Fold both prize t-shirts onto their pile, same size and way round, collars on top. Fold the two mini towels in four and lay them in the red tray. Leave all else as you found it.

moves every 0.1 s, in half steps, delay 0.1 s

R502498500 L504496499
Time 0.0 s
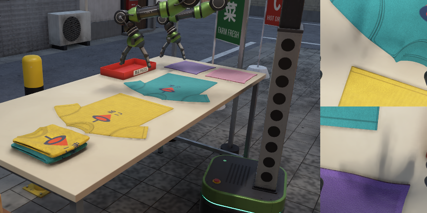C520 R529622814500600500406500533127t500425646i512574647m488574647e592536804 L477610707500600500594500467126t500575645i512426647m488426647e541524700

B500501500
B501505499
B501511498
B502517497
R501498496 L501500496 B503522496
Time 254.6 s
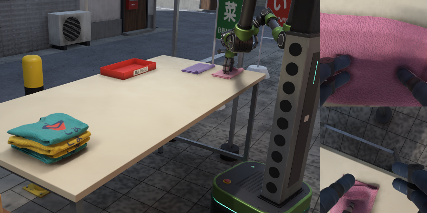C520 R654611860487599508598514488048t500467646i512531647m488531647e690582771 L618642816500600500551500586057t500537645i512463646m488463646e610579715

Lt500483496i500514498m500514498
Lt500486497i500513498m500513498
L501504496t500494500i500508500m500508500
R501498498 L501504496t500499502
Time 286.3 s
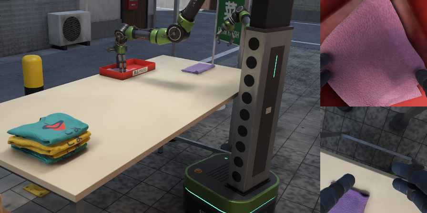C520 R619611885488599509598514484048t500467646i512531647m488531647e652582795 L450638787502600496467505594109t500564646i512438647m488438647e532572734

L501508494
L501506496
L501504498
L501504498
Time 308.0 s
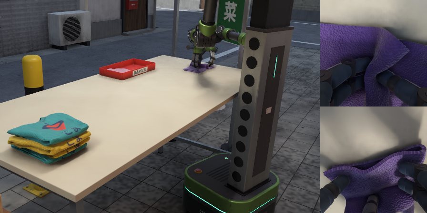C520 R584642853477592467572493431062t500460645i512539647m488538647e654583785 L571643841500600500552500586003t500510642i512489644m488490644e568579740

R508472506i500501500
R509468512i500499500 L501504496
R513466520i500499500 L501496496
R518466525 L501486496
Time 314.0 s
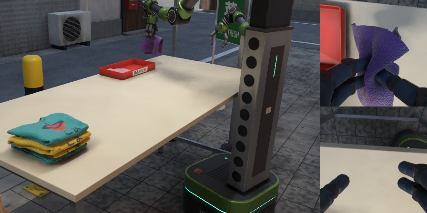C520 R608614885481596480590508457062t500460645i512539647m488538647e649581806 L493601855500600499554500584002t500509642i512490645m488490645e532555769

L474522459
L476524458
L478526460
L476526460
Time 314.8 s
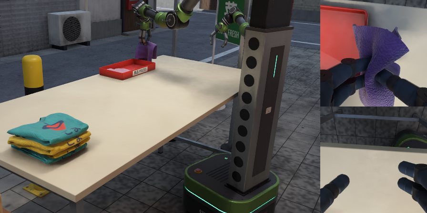C520 R608614885481596480590508457062t500460645i512539647m488538647e649581806 L484610841500600500554500584002t500509642i512490645m488490645e530560760

L485534471505500497500
L483534473
L483534473503500497500
L483534473504500499500m500512495
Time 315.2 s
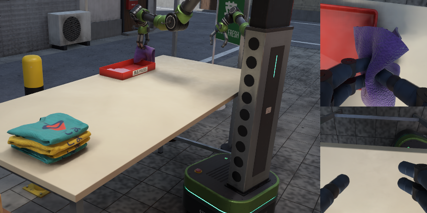C520 R608614885481596480590508457062t500460645i512539647m488538647e649581806 L481615837501600502554498584002t500509642i512490645m488490645e530562758

L485534471505500497500
L485532471505500497500
L482530469505500497500t500485493
L482528467505500497500
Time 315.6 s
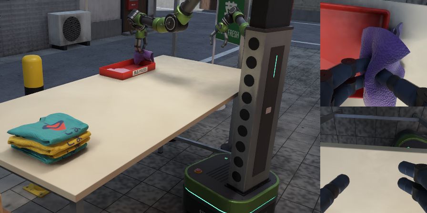C520 R608614885481596480590508457062t500460645i512539647m488538647e649581806 L478622833503600505554494584002t500509642i512490645m488490645e528563754

L480528468505500497500
L480528468505500497500
L480526466505500497500
L479522464505500497500m500513495
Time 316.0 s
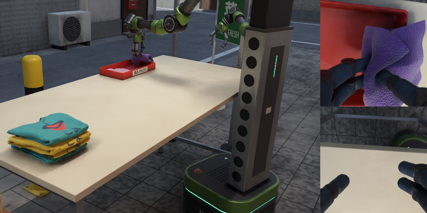C520 R608614885481596480590508457062t500460645i512539647m488538647e649581806 L475627828505600508554491584002t500509642i512490645m488490645e527564751

L479520462507500496500
L479518462
L479518462505500497500i500514494
L479518462505500497500t500484492
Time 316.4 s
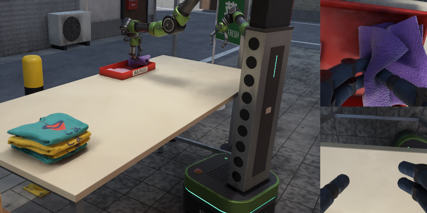C520 R608614885481596480590508457062t500460645i512539647m488538647e649581806 L471631822507599511554487583002t500509643i512490645m488491645e525564748

L479516462505500497500
L479514462505500497500
L479512462
L479510464504500499500
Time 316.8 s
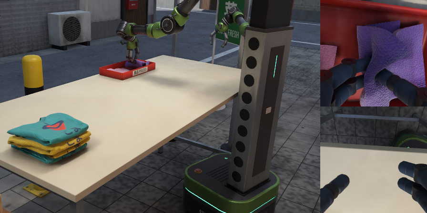C520 R608614885481596480590508457062t500460645i512539647m488538647e649581806 L468634816509599514553484583002t500509643i512490645m488491645e523564746

L482510467
L483508471504500499500
L486506475
L489504478
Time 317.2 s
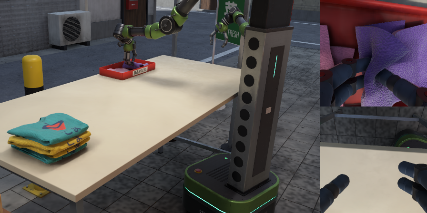C520 R608614885481596480590508457062t500460645i512539647m488538647e649581806 L464636811510598516553482583002t500509643i512490645m488491645e521564744

hold
hold
L500498498
hold
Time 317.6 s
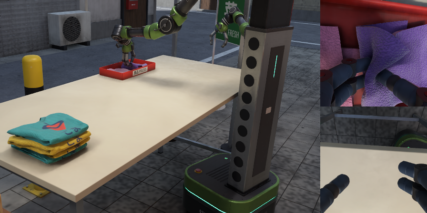C520 R608614885481596480590508457062t500460645i512539647m488538647e649581806 L462636808510598516553481583002t500509643i512490645m488491645e520563743

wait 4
L504498499
hold
hold
hold
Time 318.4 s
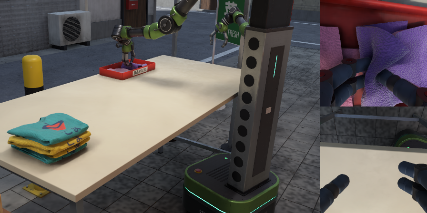C520 R608614885481596480590508457062t500460645i512539647m488538647e649581806 L463636808510598516553481583002t500509643i512490645m488491645e520563743

L504502501503500497500
L506506507507500494500
L509510510509500494500
L509510512509500494500
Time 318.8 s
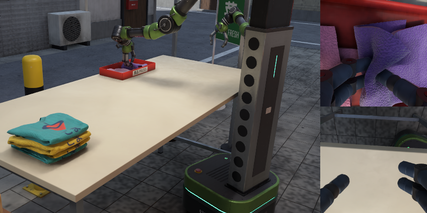C520 R608614885481596480590508457062t500460645i512539647m488538647e649581806 L463637809512598518553478582002t500509643i512490645m488491645e520563743

L511510514507500494500
L511506512507500496500
L508502508507500496500
hold
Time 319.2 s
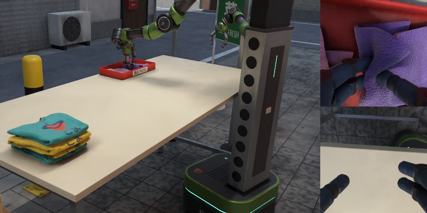C520 R608614885481596480590508457062t500460645i512539647m488538647e649581806 L465639812515596523552473581002t500509643i512490645m488491645e518562744

L499500496505500497500
L496500491505500497500i500513495
L495498487505500497500t500489496i500509497m500508497
L495496487t500501500i500499500m500498500
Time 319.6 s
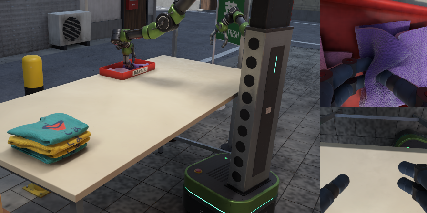C520 R608614885481596480590508457062t500460645i512539647m488538647e649581806 L464639811517595525552470580002t500510643i512490645m488491645e517561744

L497494488t500510502i500491501m500490501
L498494492t500509502i500492501m500492501
L499492494t500514502i500488501m500486501
L499492494i500492501m500492501
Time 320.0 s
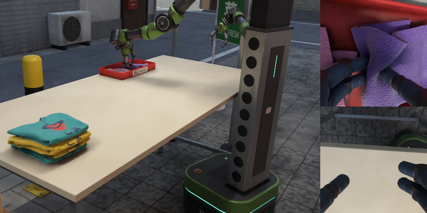C520 R608614885481596480590508457062t500460645i512539647m488538647e649581806 L463638810517595526551469580020t500519645i512482646m488482646e517561743

L499490494498500500500t500508501i500490501m500492501
L499490494495500503500t500503500i500495500m500496500
L499488494493500504500t500505500i500494500m500494500
L499488494493500506500t500503500i500497500m500496500
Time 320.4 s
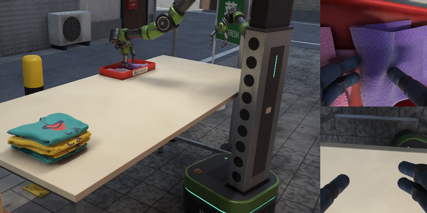C520 R608614885481596480590508457062t500460645i512539647m488538647e649581806 L463637809516595525552470580035t500527646i512474647m488475647e517561742

L499490494491500506500t500506500i500494500m500494500
L499490496489500507500t500503500i500497500m500496500
L501492496489500507500t500507500i500493500m500493500
L501492498489500507500t500503500i500497500m500497500
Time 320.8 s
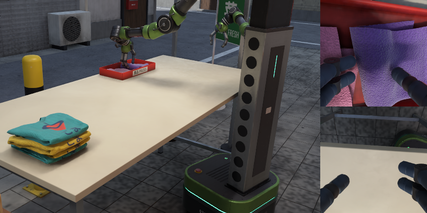C520 R608614885481596480590508457062t500460645i512539647m488538647e649581806 L462635808513597520553477582046t500532646i512469647m488469647e519562742

L501494496490500509500t500506500i500494500m500494500
L500494498490500509500
L501494498491500506500
hold
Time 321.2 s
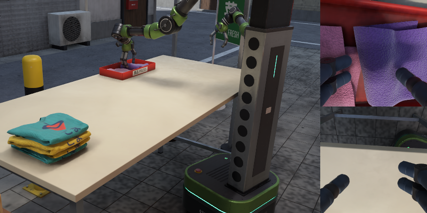C520 R608614885481596480590508457062t500460645i512539647m488538647e649581806 L462635808508599513553485583058t500538646i512463647m488463647e521564743

hold
hold
L500490500500498500500
L501480504500494500500
L499472515500490500500
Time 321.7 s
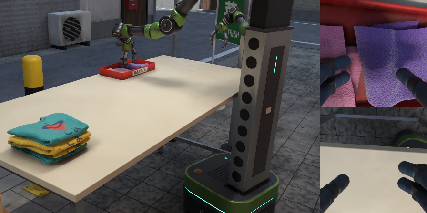C520 R608614885481596480590508457062t500460645i512539647m488538647e649581806 L462634808508599512553486583059t500538646i512463647m488463647e521564743

L500470527500488498500
L498476544500486498500
L495484557500486498500
L495498557500488498500
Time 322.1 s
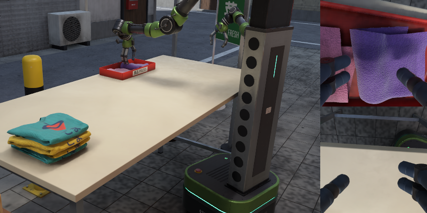C520 R608614885481596480590508457062t500460645i512539647m488538647e649581806 L462630812508599512548486587059t500538646i512463647m488462647e521563744

L495508548
L497520531
L498528517
L499532504
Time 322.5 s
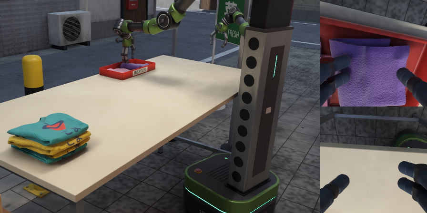C520 R608614885481596480590508457062t500460645i512539647m488538647e649581806 L461632821508599512543486589059t500538646i512463647m488462647e517557751

L500530500500500502500
L501528498
L503522497
L501514498
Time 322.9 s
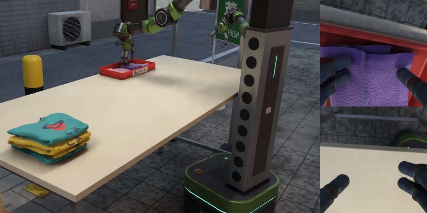C520 R608614885481596480590508457062t500460645i512539647m488538647e649581806 L460636821508599512543486589059t500538646i512463647m488462647e516556752

L501508498
hold
hold
L503494497
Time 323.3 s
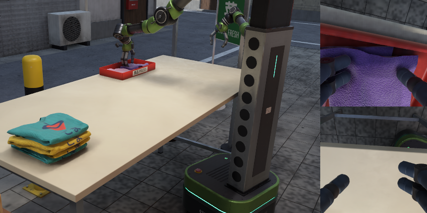C520 R608614885481596480590508457062t500460645i512539647m488538647e649581806 L460638821508599512543486589058t500538646i512463647m488463646e515554753

L503484497
L507472496
L513462493m500498501
L524458488
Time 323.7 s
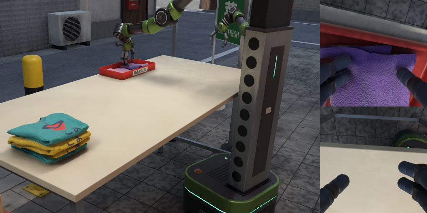C520 R608614885481596480590508457062t500460645i512539647m488538647e649581806 L460636821508599512543486589059t500538646i512463647m488463647e517557751

L539460483m500499500
R501498498 L558470474m500501500
L569482469
L572496467
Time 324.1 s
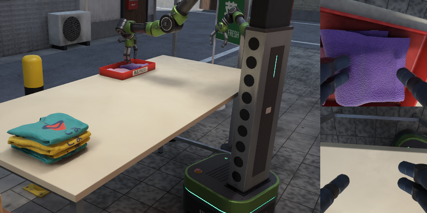C520 R608614885481596480590508457062t500460645i512539647m488538647e649581806 L466630819507599512543486589059t500538646i512463647m488461647e524564747

L566506468
L551518474
L533526482
L517532492
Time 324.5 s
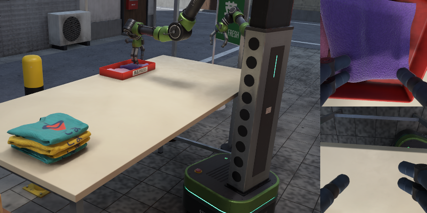C520 R608613885481596480590508457062t500460645i512539647m488538647e649581806 L477630814507599512543486589059t500538646i512463647m488462647e535572740

L507534496
L501530498
L500524498
L500516498
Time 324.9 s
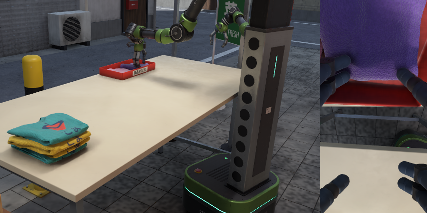C520 R608614885481596480590508457062t500460645i512539647m488538647e649581806 L479636813508599512543486589059t500538646i512463647m488462647e536573739

L501512498m500500499
Li500499500
L502504500
L502496500
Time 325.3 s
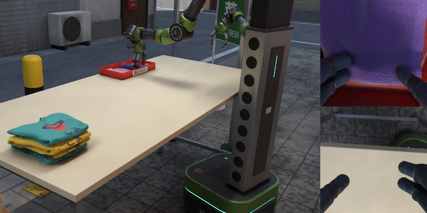C520 R608613885481596480590508457062t500460645i512539647m488538647e649581806 L479638813507599512543486589058t500538646i512463646m488462646e536572740

L502484500
L501470498i500498501m500500501
L501458498
L503446497
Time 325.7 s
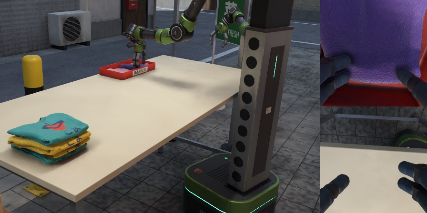C520 R607614885481596480590508457062t500460645i512539647m488538647e649581806 L479635813508599512543486589059t500538646i512462647m488462646e536573739

L505438497i500501500
L512434497
L518434496
L521438493
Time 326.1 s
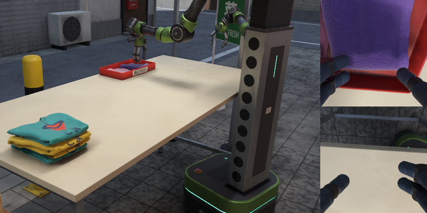C520 R608613885481596480590508457062t500460645i512539647m488538647e649581806 L479627813507599512543486589060t500538646i512462647m488462647e537573739

L522444491
L522452491
L523462493
L517478494
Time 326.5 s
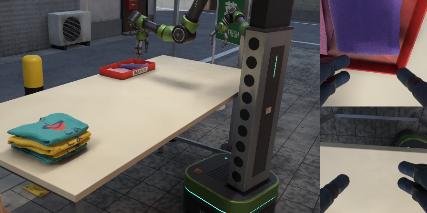C520 R608614885481596480590508457062t500460645i512539647m488538647e649581806 L483616812507599512543486589059t500538646i512462647m488462647e540575737

hold
hold
hold
hold
hold
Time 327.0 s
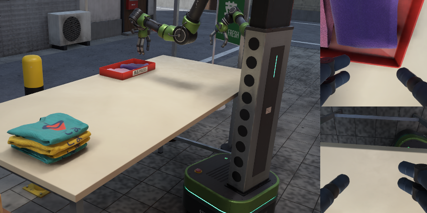C520 R608614885481596480590508457062t500460645i512539647m488538647e649581806 L485614811508599512543486589059t500538646i512462647m488462647e541575737

L492500492t500498500i500502500m500502500
L482502486500502500500t500492499i500506499m500506499
L471504480499502502500t500495500i500505500m500505500
L463506476497504503500t500495500i500505500m500505500
L454508470t500497500i500505500m500505500
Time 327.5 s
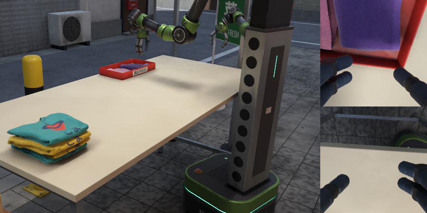C520 R608614885481596480590508457062t500460645i512539647m488538647e649581806 L482615809507599511544487589049t500533645i512467647m488467646e538574737

L449510467497504503500t500496500i500503500m500502500
L444510464497504503500t500489497i500508498m500508498
L442512462497506503500t500495500i500505500m500505500
L439518461497506503500t500496500i500504500
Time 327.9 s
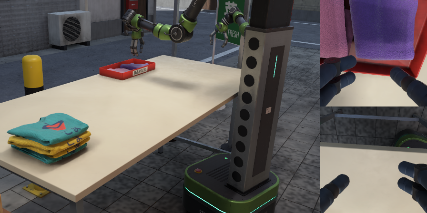C520 R608614885481596480590508457062t500460645i512539647m488538647e649581806 L474616805506599509546489588040t500528645i512471646m488470646e535573737

L437524461495506503500t500498501i500503501m500503501
L437532461495504505500t500497501i500504501m500504501
L438536463495504505500t500496500i500504500m500505500
L440538465495506505500i500505500m500505500
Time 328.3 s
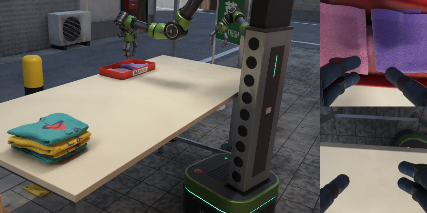C520 R608613885481596480590508457062t500460645i512539647m488538647e649581806 L463620799505600507549492587030t500523645i512476647m488476647e528569737

L443538468495506503500t500496499i500504499m500504499
L450538471495506503500t500490497i500508498m500508498
L457540475497504503500t500498499i500502499m500502499
L466540479497504505500t500495499i500505499m500506499
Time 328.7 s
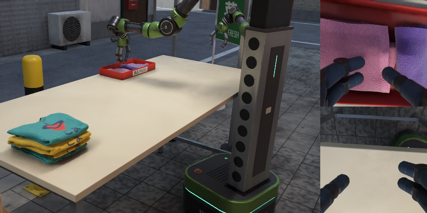C520 R608613885481596480590508457062t500460645i512539647m488538647e649581806 L453627793503600504552495585019t500518644i512482646m488481646e520565738

L475540483497504505500t500505502i500498501m500498501
L485536489
L494532493
L499522496
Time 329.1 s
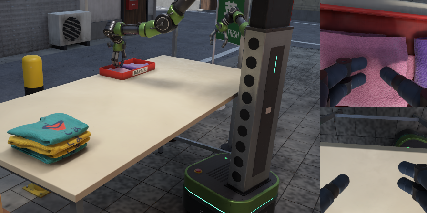C520 R607613885481596480590508457062t500460645i512539647m488538647e649581806 L448634790501600502554498584018t500518645i512483646m488483646e515561739

L501510498500500500500
L501502498
hold
hold
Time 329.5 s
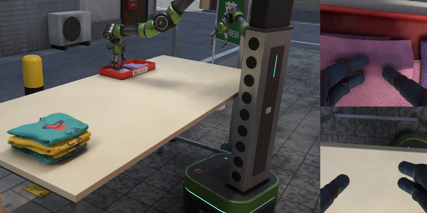C520 R607613885481596480590508457062t500460645i512539647m488538647e649581806 L448637790501600502554498584021t500520645i512482646m488482646e514560739

hold
L503504497
L505510497
L505510497
L503508497
hold
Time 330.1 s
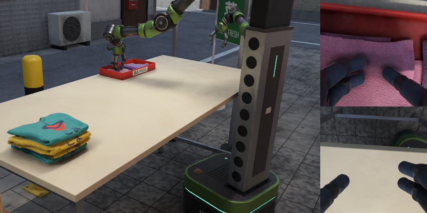C520 R608613885481596480590508457062t500460645i512539647m488538647e649581806 L448639790501600502554498584020t500520645i512482646m488482646e514560739

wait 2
Li500499501m500499501
L501500496
L499500494
L496500491i500498501m500498501
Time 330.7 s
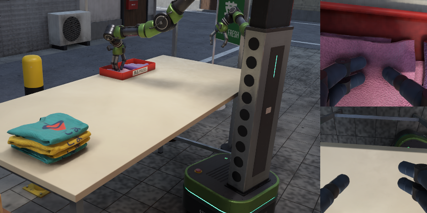C520 R608614885481596480590508457062t500460645i512539647m488538647e649581806 L448639789501600502554498584020t500520645i512482647m488482646e514560739

L493500487
L489500486
L488500484
L486500483t500500501m500497501
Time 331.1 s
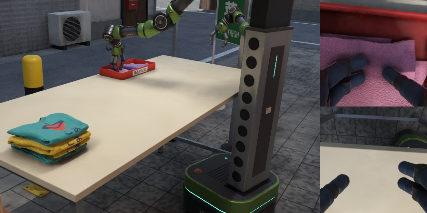C520 R608613885481596480590508457062t500460645i512539647m488538647e649581806 L446639788501600502554498584020t500520645i512482647m488482647e512559739

L488500482
L488500484i500497500
L488500484
L489500486
